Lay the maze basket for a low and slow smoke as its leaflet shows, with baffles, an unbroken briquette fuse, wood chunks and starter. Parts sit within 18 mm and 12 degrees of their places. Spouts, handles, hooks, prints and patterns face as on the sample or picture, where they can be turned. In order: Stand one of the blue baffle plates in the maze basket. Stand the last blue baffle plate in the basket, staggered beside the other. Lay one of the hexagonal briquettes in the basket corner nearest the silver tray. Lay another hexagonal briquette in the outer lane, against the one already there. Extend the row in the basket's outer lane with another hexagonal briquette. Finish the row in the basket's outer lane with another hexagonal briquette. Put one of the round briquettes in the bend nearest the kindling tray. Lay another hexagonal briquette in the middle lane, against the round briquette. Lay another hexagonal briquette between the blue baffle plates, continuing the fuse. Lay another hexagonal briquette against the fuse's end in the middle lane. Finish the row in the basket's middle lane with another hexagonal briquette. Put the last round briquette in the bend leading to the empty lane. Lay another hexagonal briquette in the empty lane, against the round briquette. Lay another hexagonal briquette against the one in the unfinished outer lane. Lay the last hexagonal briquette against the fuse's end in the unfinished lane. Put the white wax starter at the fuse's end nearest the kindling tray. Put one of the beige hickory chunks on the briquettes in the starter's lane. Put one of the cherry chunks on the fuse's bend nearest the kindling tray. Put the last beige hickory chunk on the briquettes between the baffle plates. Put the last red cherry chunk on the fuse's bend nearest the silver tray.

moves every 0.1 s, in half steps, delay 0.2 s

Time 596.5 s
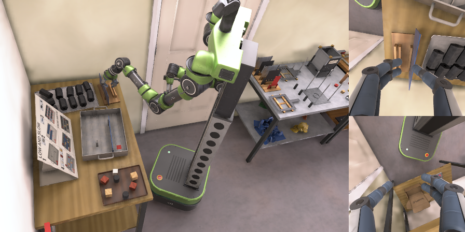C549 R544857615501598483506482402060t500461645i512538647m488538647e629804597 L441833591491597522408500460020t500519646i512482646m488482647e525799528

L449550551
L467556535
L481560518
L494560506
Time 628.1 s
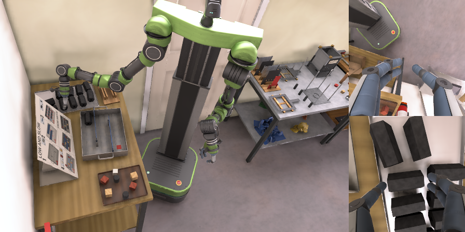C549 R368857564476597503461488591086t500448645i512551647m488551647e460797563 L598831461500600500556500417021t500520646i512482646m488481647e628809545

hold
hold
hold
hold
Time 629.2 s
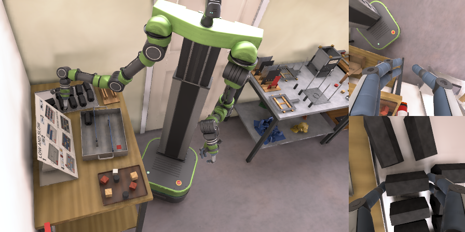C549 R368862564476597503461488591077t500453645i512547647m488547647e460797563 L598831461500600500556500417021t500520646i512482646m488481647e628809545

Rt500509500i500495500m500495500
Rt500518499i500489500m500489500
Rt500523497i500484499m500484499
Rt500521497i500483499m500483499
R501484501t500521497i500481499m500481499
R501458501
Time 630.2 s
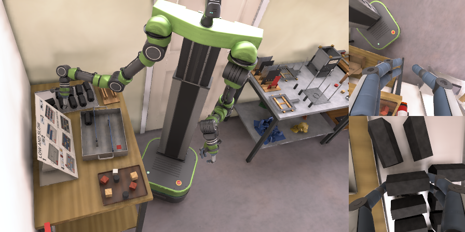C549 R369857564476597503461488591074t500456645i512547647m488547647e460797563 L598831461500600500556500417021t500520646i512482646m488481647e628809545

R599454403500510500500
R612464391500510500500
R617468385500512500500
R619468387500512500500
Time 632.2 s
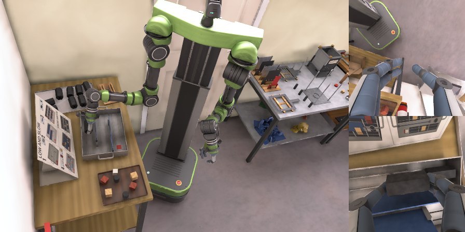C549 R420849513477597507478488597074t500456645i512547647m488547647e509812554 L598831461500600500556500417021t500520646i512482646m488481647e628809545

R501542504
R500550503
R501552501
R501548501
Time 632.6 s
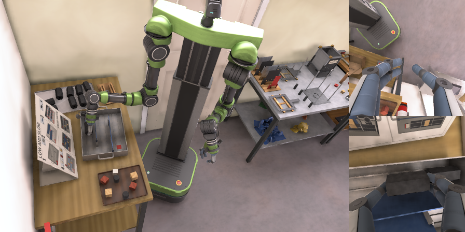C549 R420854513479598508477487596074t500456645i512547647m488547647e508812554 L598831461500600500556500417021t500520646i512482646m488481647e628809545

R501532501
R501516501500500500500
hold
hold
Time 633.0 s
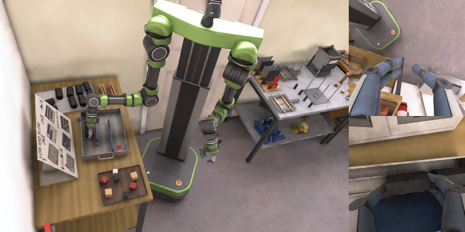C549 R420861513480598508476487596074t500456645i512547647m488547647e509812554 L598831461500600500556500417021t500520646i512482646m488481647e628809545

hold
Rt500511499i500491500m500491500
Rt500500501i500500501m500500501
Rt500498500i500501500m500501500
Rt500497500i500502500m500502500
Rt500497500i500503500m500503500
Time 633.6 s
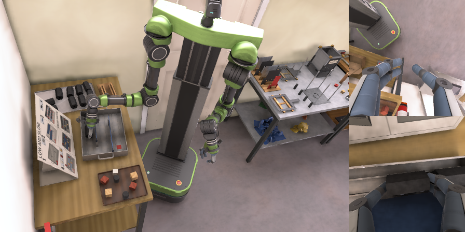C549 R420862513480598508476487596075t500455645i512548647m488548647e509812554 L598831461500600500556500417021t500520646i512482646m488481647e628809545

Rt500497500i500504500m500504500
Rt500496500i500502500m500502500
Ri500499500m500500499
R501492501504500502500
R504478502511502503500i500499500
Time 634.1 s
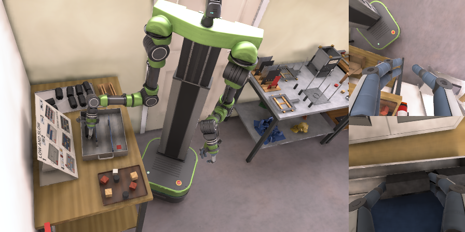C549 R420862513480598508476487596084t500451645i512552647m488552647e509812554 L598831461500600500556500417021t500520646i512482646m488481647e628809545

R503470506515504505500
R501470516515504505500
R497480525511502503500
R494488534
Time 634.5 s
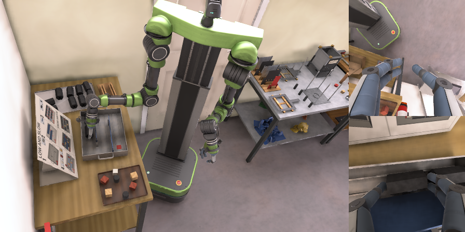C549 R421859513478597513477483596084t500449645i512550647m488550646e509812554 L598831461500600500556500417021t500520646i512482646m488481647e628809545

R495494532
R497496523
hold
hold
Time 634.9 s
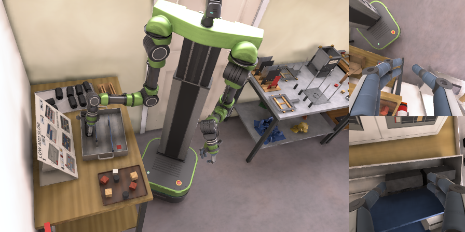C549 R420857518477596517479478595085t500448645i512550647m488551646e509812554 L598831461500600500556500417021t500520646i512482646m488481647e628809545

hold
hold
R501474499t500496500i500504499m500504500
R502446496
R497412500499504499500i500503500
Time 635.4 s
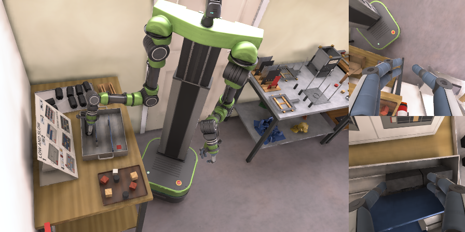C549 R419857519477596518479477595085t500448645i512550647m488551646e509812554 L598831461500600500556500417021t500520646i512482646m488481647e628809545

R490396515500508497500
R469406552499520499500
R448430591497534497500
R429454623496546496500
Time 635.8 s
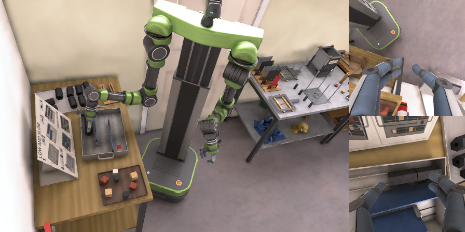C549 R419845519478596518480478595092t500445645i512554647m488554646e506812553 L598831461500600500556500417021t500520646i512482646m488481647e628809545

R417468639496554496500
R410476646496558496500
R402480640496562498500
R380490614496568498500
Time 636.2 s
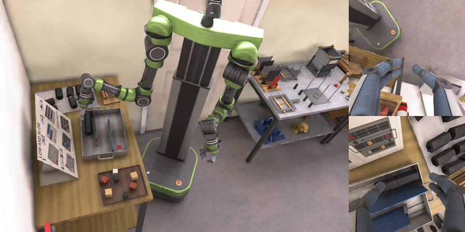C549 R409836536484597520501480598092t500445645i512554647m488554646e497811552 L598831461500600500556500417021t500520646i512482646m488481647e628809545

R361500580494574500500
R344512533494576500500
R338522492493576501500
R338530464493572501500
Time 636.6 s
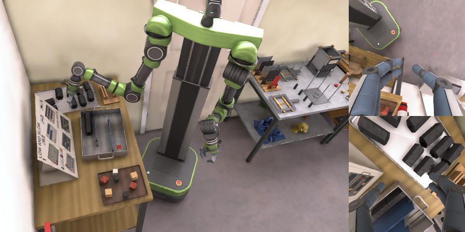C549 R390834555494598521536483592092t500445645i512554647m488554646e481807556 L598831461500600500556500417021t500520646i512482646m488481647e628809545

R350536452494566503500
R386544459496550504500
R429550471497532506500
R465538484498516504500
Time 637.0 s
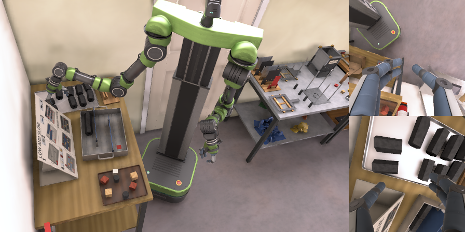C549 R364839553503598517570485570092t500445645i512554647m488554646e460798555 L598831461500600500556500417021t500520646i512482646m488481647e628809545

hold
R497508497500502503500
hold
R501500499
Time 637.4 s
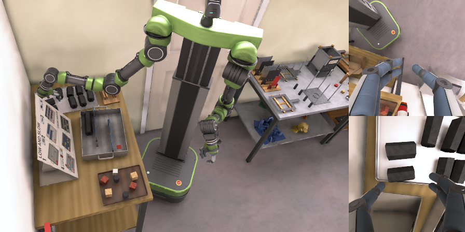C549 R355845549505599516580487559092t500445645i512554647m488554646e453793553 L598831461500600500556500417021t500520646i512482646m488481647e628809545

hold
R503498500
hold
hold
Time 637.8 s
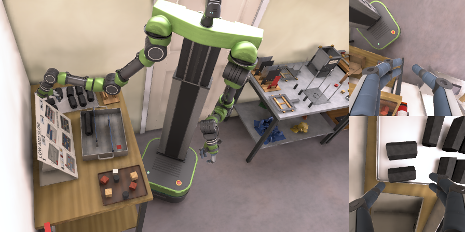C549 R355846549504599516580488559092t500445645i512554647m488554646e453793553 L598831461500600500556500417021t500520646i512482646m488481647e628809545

R504496499
hold
R503498500
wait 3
R499518501
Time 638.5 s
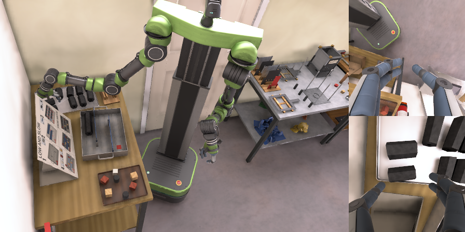C549 R355846549504599516580488559092t500445645i512554647m488554646e453793553 L598831461500600500556500417021t500520646i512482646m488481647e628809545

R493540501
R490558501
R493564501
R496562501
R501554501
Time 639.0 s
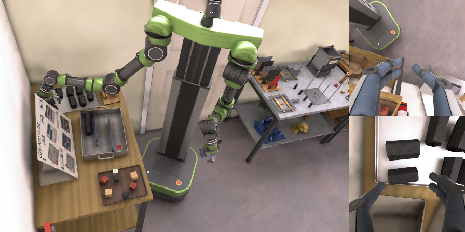C549 R354851549504599516580487559092t500445645i512554647m488554646e452792553 L598831461500600500556500417021t500520646i512482646m488481647e628809545

R501536501
hold
hold
hold
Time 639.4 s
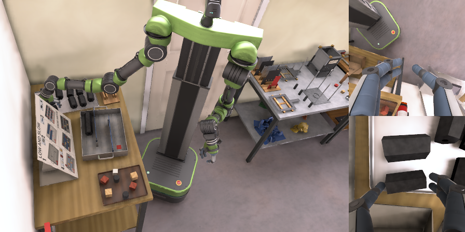C549 R353861549504599516580487559092t500445645i512554647m488554646e451791553 L598831461500600500556500417021t500520646i512482646m488481647e628809545

hold
Rt500505500i500496500m500495500
Rm500494500
Rt500505500i500496500m500494500
Rt500505500i500496500m500494500
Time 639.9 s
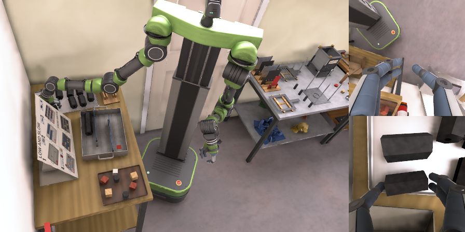C549 R353861549504599516580488559089t500447645i512552647m488552646e451791553 L598831461500600500556500417021t500520646i512482646m488481647e628809545

Rt500505500i500495500m500494500
Rt500505500m500494500
Rt500501500i500495500m500499500
Ri500495500
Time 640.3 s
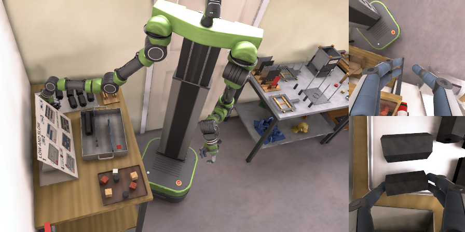C549 R353861549504599516580488559078t500452645i512547647m488546646e451791553 L598831461500600500556500417021t500520646i512482646m488481647e628809545

Rt500504500i500498500m500497500
Rt500513500i500493500m500491500
Rt500521498i500488499m500485499
Rt500522497i500485499m500483499
R503492500t500522497i500483499m500481499
R503472500
R506444503m500481498
R521418508500492500500i500483498
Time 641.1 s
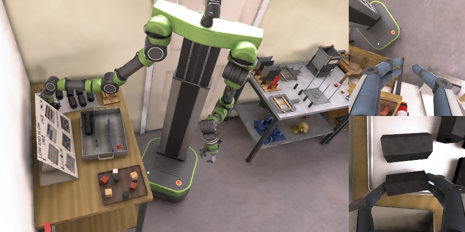C549 R353861549504599516580488559074t500455645i512546647m488546646e451791553 L598831461500600500556500417021t500520646i512482646m488481647e628809545

R545402515500482500500
R581404527500466500500
R612412540500452500500
R633422544500442500500
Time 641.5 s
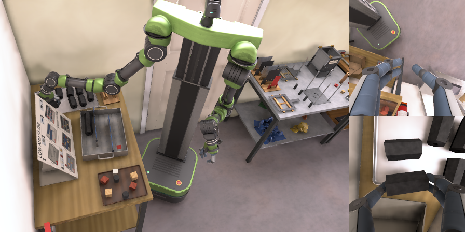C549 R355851549503599516578488562074t500455645i512546647m488545646e454794553 L598831461500600500556500417021t500520646i512482646m488481647e628809545

R643426540500438500500
R648434516500436500500
R648444484501436499500
R633464440500440497500
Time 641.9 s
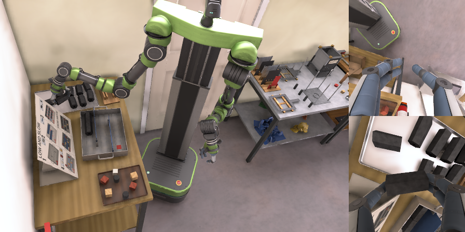C549 R374837556497599516557488581074t500455645i512545647m488545646e469803556 L598831461500600500556500417021t500520646i512482646m488481647e628809545

R617482402500446497500
R599496375500452497500
R587506362500458497500
R580510355499462499500
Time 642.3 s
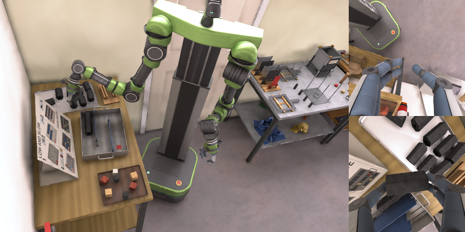C549 R394831551492599515530488594074t500455645i512546647m488545646e484808555 L598831461500600500556500417021t500520646i512482646m488481647e628809545

R579512353499462499500
R577512355499464499500
R577514355499464499500
R574514358499464499500
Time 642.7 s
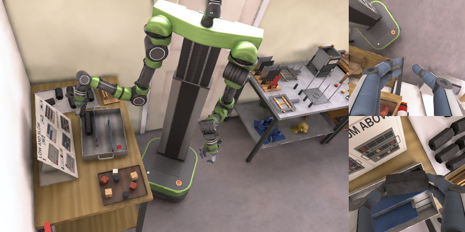C549 R409832526489599513504487599073t500455645i512545647m488545646e493810551 L598831461500600500556500417021t500520646i512482646m488481647e628809545

R570520367499466499500
R555542395497474500500
R538566430497482500500
R522576462
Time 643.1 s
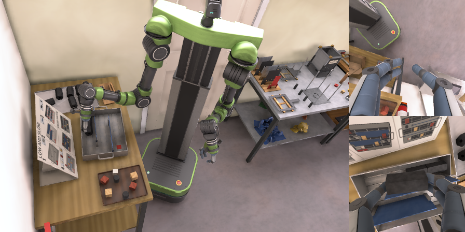C549 R419834506487599511487487598073t500455645i512545647m488545646e497811548 L598831461500600500556500417021t500520646i512482646m488481647e628809545

R510570485
R504548496
hold
hold
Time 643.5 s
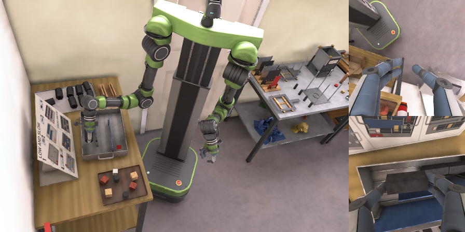C549 R425845494487599509477488597073t500455645i512545647m488545646e500811548 L598831461500600500556500417021t500520646i512482646m488481647e628809545

hold
hold
hold
hold
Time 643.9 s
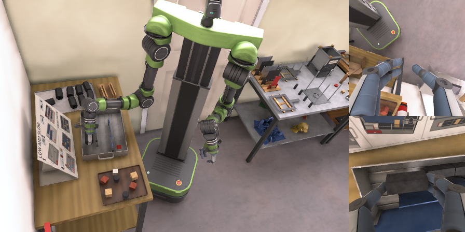C549 R425849493486599509477488597073t500455645i512545647m488545646e501811549 L598831461500600500556500417021t500520646i512482646m488481647e628809545

hold
R503498503
hold
hold
R500498503
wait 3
R503512500499498499500
R503528500499496499500
R503544500
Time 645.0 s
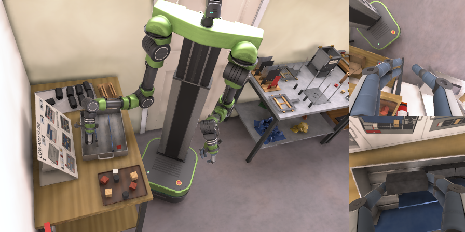C549 R425849494487599509477488597073t500455645i512545647m488545646e501811549 L598831461500600500556500417021t500520646i512482646m488481647e628809545

R500550500
R501552501
R501546501
R503532503499500501500
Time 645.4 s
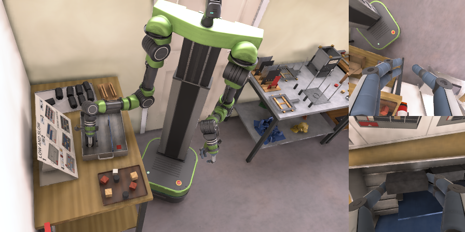C549 R425856493487599508475489596073t500455645i512545647m488545646e501811549 L598831461500600500556500417021t500520646i512482646m488481647e628809545

hold
hold
hold
hold
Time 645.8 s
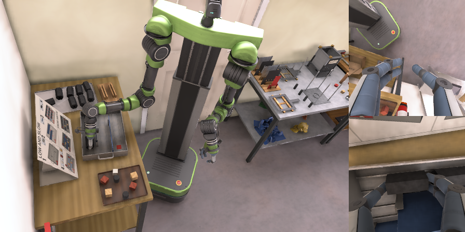C549 R425861493487599507475489596073t500455645i512546646m488545646e502811550 L598831461500600500556500417021t500520646i512482646m488481647e628809545

R501504501t500516498i500487499m500486499
Rt500505500i500495500m500495500
Rt500499500i500501500m500501500
Rt500498500i500502500m500502500
Rt500497500i500503500m500503500
Rt500496500i500503500m500503500
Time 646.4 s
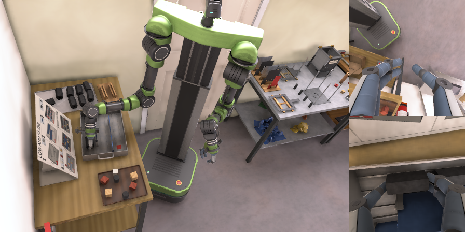C549 R425861493487599507475490596075t500454645i512547646m488547646e502811550 L598831461500600500556500417021t500520646i512482646m488481647e628809545

Rt500495500i500503500m500503500
Ri500501500m500501500
hold
hold
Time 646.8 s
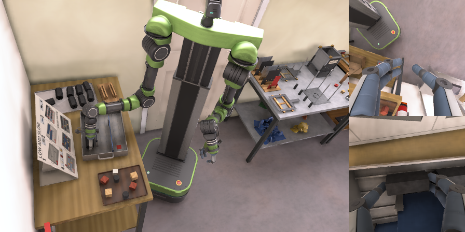C549 R425862493487599508475489596083t500450645i512550646m488550646e503811550 L598831461500600500556500417021t500520646i512482646m488481647e628809545

R501496501
R503486500508500503500t500500501
R501476501515502505500
R500472508518502505500
R497474520517502503500
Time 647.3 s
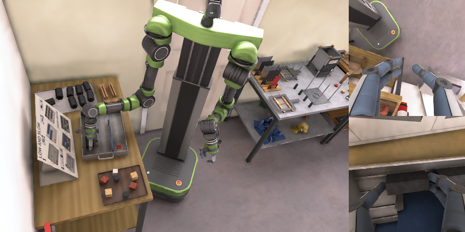C549 R425861493486599509475488596085t500448645i512551646m488550646e502811550 L598831461500600500556500417021t500520646i512482646m488481647e628809545

R495482530511500503500
R493490537507500502500
R495496530t500501500
hold
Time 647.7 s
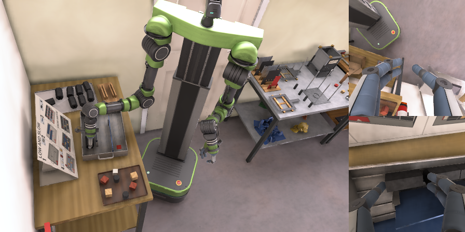C549 R425857496484597518476479595086t500448646i512551646m488550646e501811549 L598831461500600500556500417021t500520646i512482646m488481647e628809545

hold
hold
hold
R501476499
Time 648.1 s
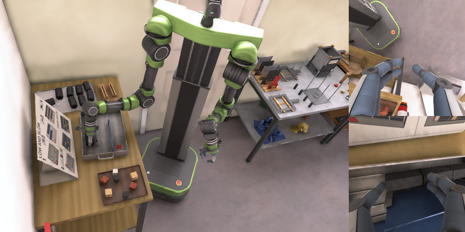C549 R424857499484597519476477594085t500448646i512551646m488550646e502811549 L598831461500600500556500417021t500520646i512482646m488481647e628809545

R502452496499502501500
R500420497
R497406506500506500500
R481416529501520501500
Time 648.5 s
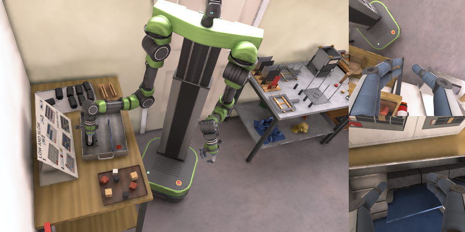C549 R424853499484597519477477595085t500448646i512551646m488550646e501811549 L598831461500600500556500417021t500520646i512482646m488481647e628809545

R463442557504536502500
R443476588508554503500
R428500610511566503500
R419512621511574503500
